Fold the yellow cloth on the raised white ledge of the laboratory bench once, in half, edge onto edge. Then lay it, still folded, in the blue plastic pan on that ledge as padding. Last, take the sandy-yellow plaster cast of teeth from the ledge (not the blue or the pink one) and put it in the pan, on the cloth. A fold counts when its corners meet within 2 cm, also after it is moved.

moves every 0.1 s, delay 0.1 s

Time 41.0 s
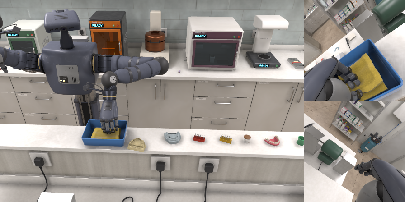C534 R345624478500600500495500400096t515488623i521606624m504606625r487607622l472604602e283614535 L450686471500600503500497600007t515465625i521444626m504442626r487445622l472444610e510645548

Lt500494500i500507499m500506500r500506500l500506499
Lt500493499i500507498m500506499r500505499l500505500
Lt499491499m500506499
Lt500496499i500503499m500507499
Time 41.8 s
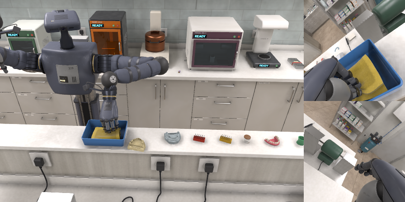C534 R345624478500600500495500400096t515488623i521606624m504606625r487607622l472604602e283614535 L450686471500600503500497600000t515461625i520452625m504448626r487453621l472451610e510645548

Lt506460477i499518490
L500495498502500500500t507462478
L500486497504500500500t508470482i498517491m503509495e494488494
L500480497505500500500e493486493
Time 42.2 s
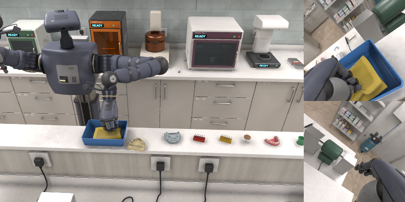C534 R345624478500600500495500400096t515488623i521606624m504606625r487607622l472604602e283614535 L450685471500600506500494600000t512450621i520455624m502450625r487453621l472451610e510645548

L499480498506500500500t508471482
L499492501507500500500
L500505503506500500500m502511494
L501512504505500500500t503500501i499500500m501502500r500496500l500496500
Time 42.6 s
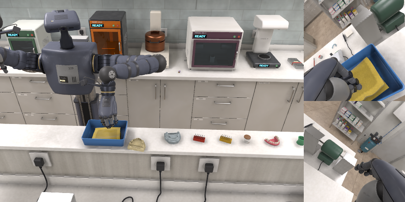C534 R345624478500600500495500400096t515488623i521606624m504606625r487607622l472604602e283614535 L450680471500599516500484599000t512449621i521454624m502450625r487453621l472451610e507641544

L501513504503500500500t503502501i499498500
L500509503t503505502i500497500m502500500
Lt503498499i500502499m501502499
Lt503493497i501504499m501503498
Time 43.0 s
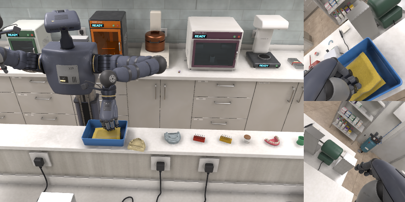C534 R345624478500600500495500400096t515488623i521606624m504606625r487607622l472604602e283614535 L450684473500598519500481598000t512451622i521451625m503449626r487449621l472448610e507642544

L500500500t502499499i501502500m500502499
Lt501504501i501499501m500501500
Li500498501
Lt500505501i500497501m500499500
Li501497501m500499500
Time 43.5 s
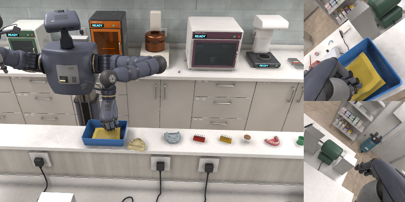C534 R345624478500600500495500400096t515488623i521606624m504606625r487607622l472604602e283614535 L450684472500598519500481598000t512452622i523451625m503449626r487449621l472448610e507642544

Lt500504500
Lt500503500i501498500
Lt500502500i501499500
L502493497499500500500t500506501i501495501m499496501r500496501l499496501
L504482493496500500500t499524504i502481504m499481503r499484503l497482503
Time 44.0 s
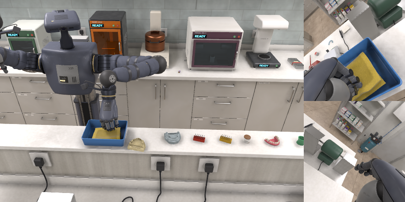C534 R345624478500600500495500400096t515488623i521606624m504606625r487607622l472604602e283614535 L450683472500598518500482598000t513454621i524449625m503448626r487448621l472447610e507642544

L510473487494501500500t499542503i502462503m499465502r499465502l498469501
L519469482492503500500t500542500i499462500m501462499r500464500l500467497
L531476478492505500500t501528499r501476498
L542491477493508500500t502512499i497488498r501489498l502487496e508507512
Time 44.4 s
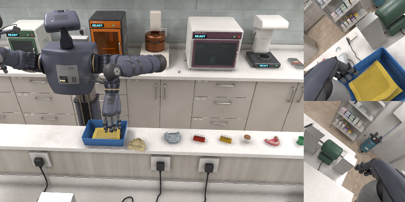C534 R345624478500600500495500400096t515488623i521606624m504606625r487607622l472604602e283614535 L456672465500600509503491600068t512495624i525412628m502411628r486413624l470414610e508641545

L548502477495511500500i498496498m501497499r501495499l502493497e508509512
L550505477495511501500e506509508
L544505480495510501500i499500499l501498499
L534504485496508500500t501500500
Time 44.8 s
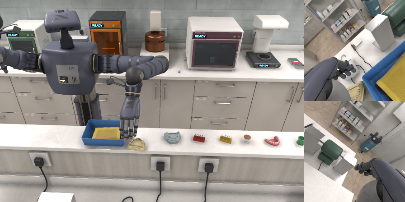C534 R345624478500600500495500400096t515488623i521606624m504606625r487607622l472604602e283614535 L479673454499600500520500598081t514501624i522405626m503405626r488405622l472404606e511645550

L521502491498505499500i499500499m501501499
L508500496l500501501
L500499499499500500500t501499501i499500500
hold
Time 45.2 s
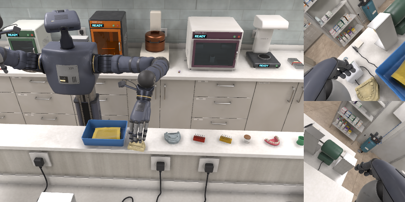C534 R345624478500600500495500400096t515488623i521606624m504606625r487607622l472604602e283614535 L485673451500600499524501597080t515501624i521406625m504406625r488405622l472404607e511646549

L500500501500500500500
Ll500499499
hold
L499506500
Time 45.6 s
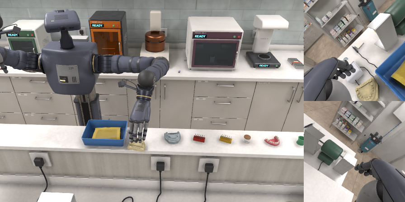C534 R345624478500600500495500400096t515488623i521606624m504606625r487607622l472604602e283614535 L485673451500600498524502597080t515500625i521405626m504406625r488405622l473407608e511646550

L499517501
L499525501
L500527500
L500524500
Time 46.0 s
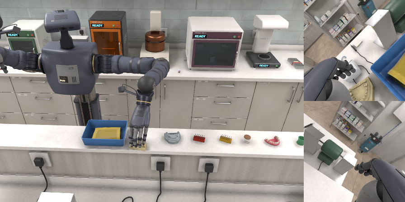C534 R345624478500600500495500400096t515488623i521606624m504606625r487607622l472604602e283614535 L484683451500600498524502597080t515500625i521405626m504406625r488405622l473408608e512649551

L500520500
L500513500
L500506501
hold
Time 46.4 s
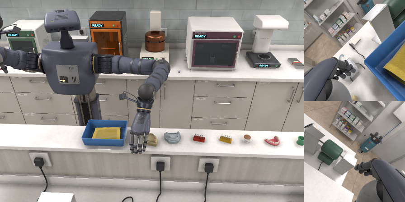C534 R345624478500600500495500400096t515488623i521606624m504606625r487607622l472604602e283614535 L484689451499600498524502597080t515500625i521405626m504406625r488405622l473408608e513651551

hold
hold
L499492500t500501499
L499484500
L500476500
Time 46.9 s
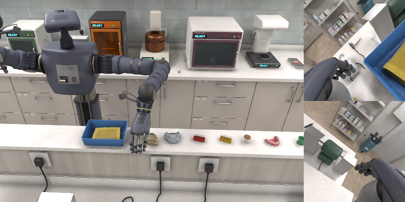C534 R345624478500600500495500400096t515488623i521606624m504606625r487607622l472604602e283614535 L484687451500600498524502597080t515501624i521405626m504406625r488405622l473408608e512650551

L500473500e497489497
L500477500
L500482500
L500490500
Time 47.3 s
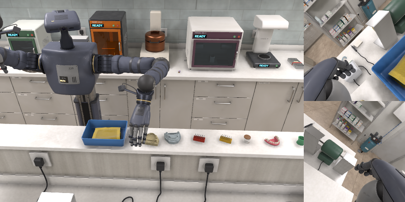C534 R345624478500600500495500400096t515488623i521606624m504606625r487607622l472604602e283614535 L484677451500600498524502597080t515501624i521405626m504406625r488405622l473408608e511647550

hold
hold
L509502506500499500500
L519503512500498500500
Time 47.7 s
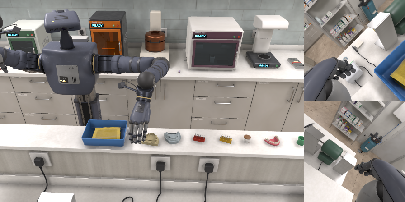C534 R345624478500600500495500400096t515488623i521606624m504606625r487607622l472604602e283614535 L485675451500600498524502597080t515501624i521405626m504406625r488405622l473408608e512647551

L528504517500498500500
L531505519500498500500
L523511514500498500500
L512517507
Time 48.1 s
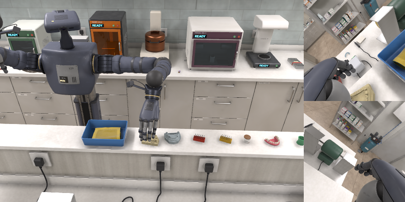C534 R345624478500600500495500400096t515488623i521606624m504606625r487607622l472604602e283614535 L497677459499600498521502598080t515501624i521405626m504406625r488405622l473408608e515651559

L505520502t500499501
L501519500
L500517500
L500515501
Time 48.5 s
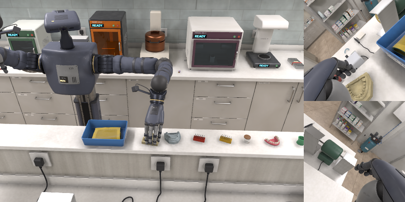C534 R345624478500600500495500400096t515488623i521606624m504606625r487607622l472604602e283614535 L499685460500600498520502598080t515501624i521405626m504406625r488405622l473408608e516653561

L500509501
hold
hold
Lt500498500i500503500m500504500r500503500l500505501
Lt500497500i500504500m500505500l500506501
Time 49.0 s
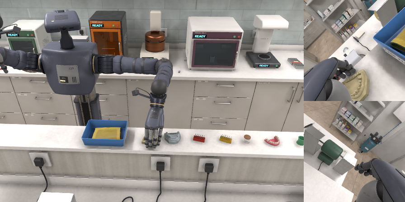C534 R345624478500600500495500400096t515488623i521606624m504606625r487607622l472604602e283614535 L499689460500600498520502598079t515500625i521406626m504406625r488405622l473408608e516654562

Li500504500m500505500r500504500
Lt500497500i500504500m500505500r500504500l499500499
Lt500497500i500504500m500505500r500504500l499498499
Lt500497500i500504500m500505500r500504500l499497498
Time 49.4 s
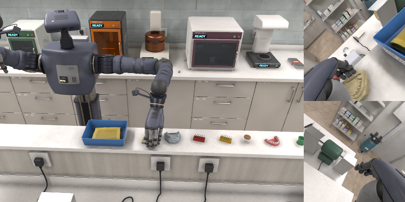C534 R345624478500600500495500400096t515488623i521606624m504606625r487607622l472604602e283614535 L499689460500600498520502598071t515498625i521411626m504413625r488410622l474418611e516654561

Lt500497500i500504500m500505500r500504500l499492498
Lt500496500i500504500m500505500r500504500
Li500504500m500505500r500504500
Lt500496500i500504500m500505500r500505500
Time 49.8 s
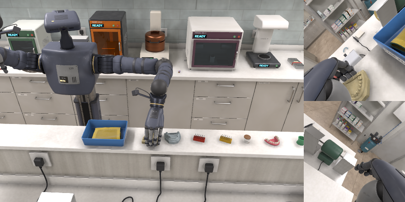C534 R345624478500600500495500400096t515488623i521606624m504606625r487607622l472604602e283614535 L499689460500600498520502598064t515495625i521415626m504417625r488415622l473412610e516654561

Lt500496500i500505500m500505500r500505500
Lt500501500i500505500m499500500r500505500
Li500505500m500499500r500505500
Lt500499500i500501500m500501500r500506500
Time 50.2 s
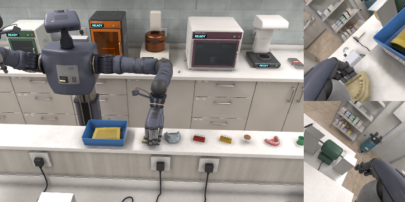C534 R345624478500600500495500400096t515488623i521606624m504606625r487607622l472604602e283614535 L499689460500600498520502598059t515495625i521421626m504420625r488422622l473410609e516654561

Lt500491500i500502500m500503500r500504500
Lt500485499i500504499m500504499r500501499
L500498500500499500500t500483499i500507499m500504499r500503499
L500487500500498500500
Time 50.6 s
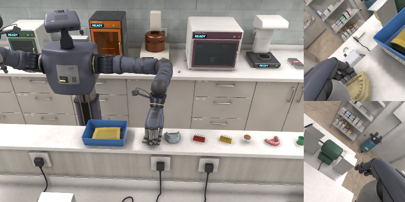C534 R345624478500600500495500400096t515488623i521606624m504606625r487607622l472604602e283614535 L499689460500600498520502598057t516494624i521422625m504422625r488422622l473410609e516654561

L498474500500496500500i500509499m500506499r500503499
L495464500500493500500e498489497
L490461501500491500500t499485499e497487495
L478473503500487500500e497490495
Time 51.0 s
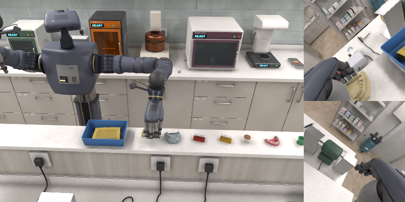C534 R345624478500600500495500400096t515488623i521606624m504606625r487607622l472604602e283613535 L497675460500600498510502599056t516493624i521422625m504422625r487423621l473410609e515650560

L467489505500484500500e497493494
L461497505500483500500
L460500504500483500500
L460501504500483500500
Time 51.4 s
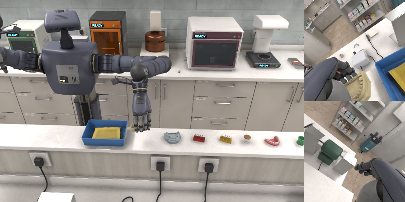C534 R345624478500600500495500400096t515488623i521606624m504606625r487607622l472604602e283614535 L483672462500600498488502599056t516494624i521422625m504422625r487423621l473410609e514648557

L460501505500483500500
L460501505500483500500
L460501505500483501500e484482476
L460501505501483501500
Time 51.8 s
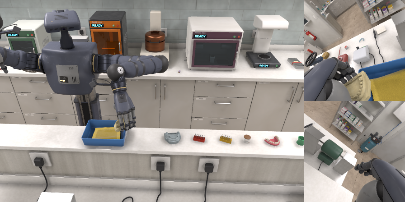C534 R345624478500600500495500400096t515488623i521606624m504606625r487607622l472604602e283614535 L464673464501600498460502592056t516494624i521422625m504422625r487423621l473410609e508641546

L462500505501483500500
L468501504500486500500
L476501503500490500500
L488500502500494500500
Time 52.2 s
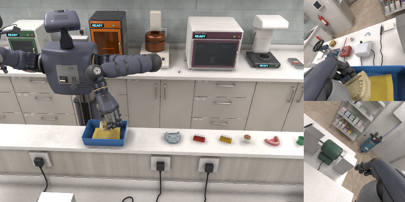C534 R345624478500600500495500400096t515488623i521606624m504606625r487607622l472604602e283614535 L451674466501600498443502582056t516494624i521422625m504422625r487423621l473410609e501636537

hold
hold
hold
L499510500
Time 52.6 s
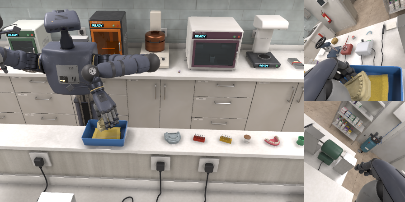C534 R345624478500600500495500400096t515488623i521606624m504606625r487607622l472604602e283614535 L449674466501600498440502580056t516494624i521422625m504422625r487423621l473410609e498635535

L499520500
L500522500
L500520500e502505500
L500516501e501503500
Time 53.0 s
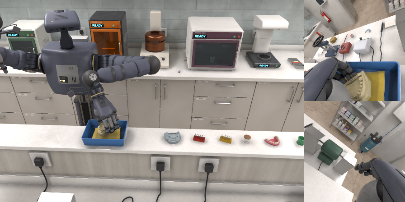C534 R345624478500600500495500400096t515488623i521606624m504606625r487607622l472604602e283614535 L449683466501600499440502580056t516494624i521422625m504422625r487423621l473410609e499638534

L500510501e501503500
L500505501t500483499r500502500e501502500
hold
L500500500
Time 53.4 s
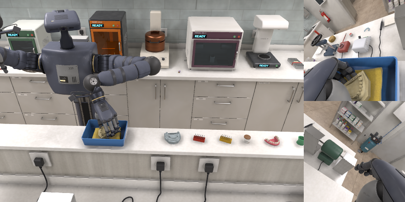C534 R345624478500600500495500400096t515488623i521606624m504606625r487607622l472604602e283614535 L449686466501600498440502580056t516493624i521422625m504422625r487423621l473410609e500639534

hold
Lr500502500
Lt500488500i500503500m500501500r500498500
Lt500496500i500495500m500494500r500492500l500499500
Lt499502500i500490500m500489500r500491500
L500501500t499503500i500490500m500490500r500490500
Lt499504500i500493500r500494500
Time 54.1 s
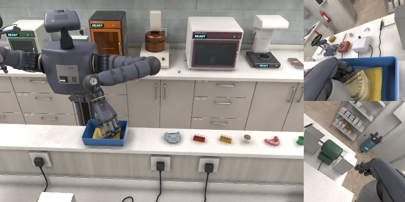C534 R345624478500600500495500400096t515488623i521606624m504606625r487607622l472604602e283614535 L449686466501600498440502580061t515492624i521417626m504417625r487416622l473410609e500639534

Lt500502500i500497500
hold
L500498500
L500488500
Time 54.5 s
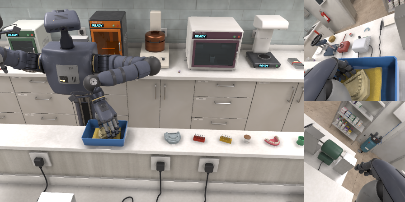C534 R345624478500600500495500400096t515488623i521606624m504606625r487607622l472604602e283614535 L449686466501600498440502580070t515495624i521411626m504411625r487410622l473410609e500639534

L500477500
L500468501
L500462502
L500460509e498484506
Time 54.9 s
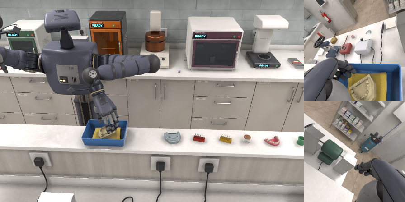C534 R345624478500600500495500400096t515488623i521606624m504606625r487607622l472604602e283614535 L449673466501600498440502580070t515496624i521410626m504410625r487410622l473410609e499635535

L500462517e501484510
L501467528e505488514
L501473535e508492517
L502481531e507494515
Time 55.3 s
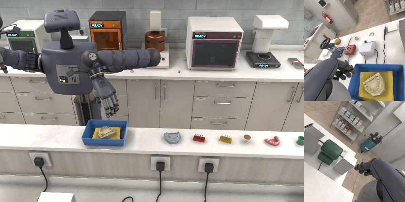C534 R345624478500600500495500400096t515488623i521606624m504606625r487607622l472604602e283614535 L449658477501600498440502580070t515496624i521410626m504410625r487410622l473410609e500629541

L501487523e505494512
L500493512e502495507
hold
hold
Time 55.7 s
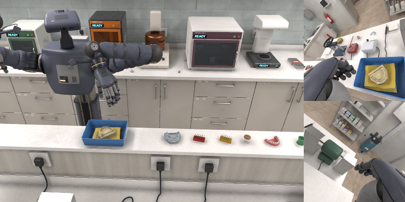C534 R345624478500600500495500400096t515488623i521606624m504606625r487607622l472604602e283614535 L450654484501600498440502580070t515496624i521410626m504410625r487410622l473410609e502627544

hold
hold
hold
hold
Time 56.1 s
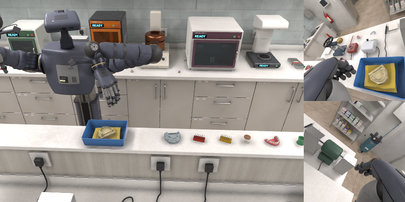C534 R345624478500600500495500400096t515488623i521606624m504606625r487607622l472604602e283614535 L450654484501600498440502580070t515496624i521410626m504410625r487410622l473410609e502627544

hold
hold
hold
hold
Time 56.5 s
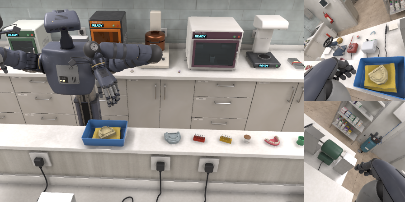C534 R345624478500600500495500400096t515488623i521606624m504606625r487607622l472604602e283614535 L450654484501600498440502580070t515496624i521410626m504410625r487410622l473410609e502627544

hold
hold
hold
hold
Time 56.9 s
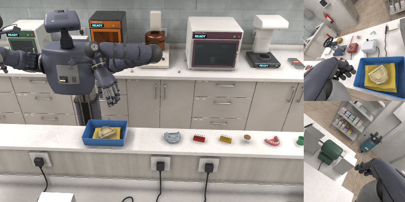C534 R345624478500600500495500400096t515488623i521606624m504606625r487607622l472604602e283614535 L450654484501600498440502580070t515496624i521410626m504410625r487410622l473410609e502627544

done
